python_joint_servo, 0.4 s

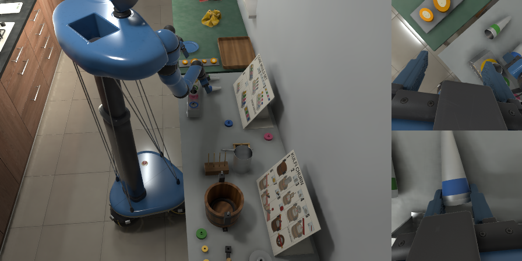R joints -29 24 61 -17 -74 60, 579 -10 34, 30 -15 -94, -47 -88 -1, 44. L joints 0 10 115 0 -100 0, 555 216 226, 42 0 -91, 0 -100 0, 94. Torso joints 744. Base. Camera -688 -1220 1587, 46 48 -75, 72 -69 0
right.servo_j([-0.508, 0.418, 1.057, -0.297, -1.289, 1.055])
right.gripper.move(0.044)
left.servo_j([0.000, 0.172, 2.011, 0.000, -1.744, 0.002])
left.gripper.move(0.094)
torso.move(0.744)
base.move(0.000, 0.000, 0.000)

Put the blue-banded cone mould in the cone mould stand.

right.servo_j([-0.441, 0.349, 1.348, -0.111, -1.518, 1.075])
right.gripper.move(0.031)
left.servo_j([0.000, 0.173, 2.010, 0.000, -1.744, 0.001])
